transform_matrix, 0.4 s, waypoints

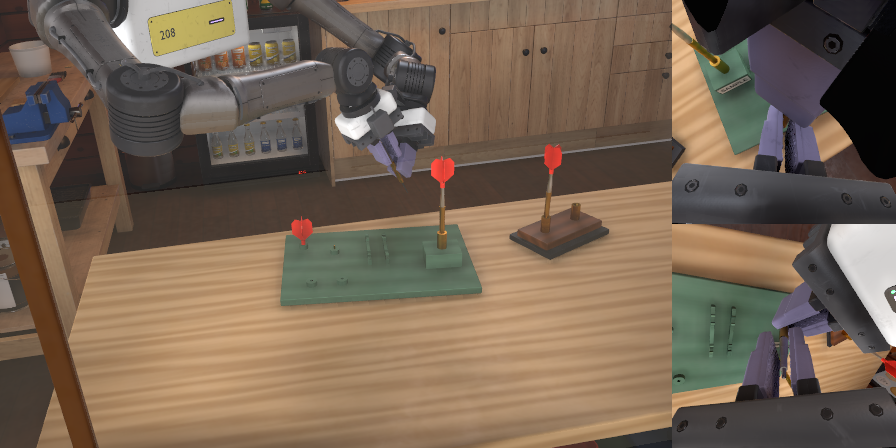R 510 37 170, 19 39 -90, 32 84 43, 13. L 516 68 131, 27 -67 -70, -96 -13 -25, 7. Base. Camera 1176 -883 620, -58 67 -46, 78 63 -6
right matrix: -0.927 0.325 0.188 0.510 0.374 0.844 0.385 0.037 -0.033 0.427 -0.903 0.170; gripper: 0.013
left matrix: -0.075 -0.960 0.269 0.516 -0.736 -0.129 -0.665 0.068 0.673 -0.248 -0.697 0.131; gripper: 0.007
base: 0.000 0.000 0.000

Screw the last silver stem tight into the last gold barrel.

right matrix: -0.931 -0.317 0.181 0.510 -0.229 0.894 0.386 0.037 -0.284 0.318 -0.904 0.171; gripper: 0.007
left gripper: 0.000
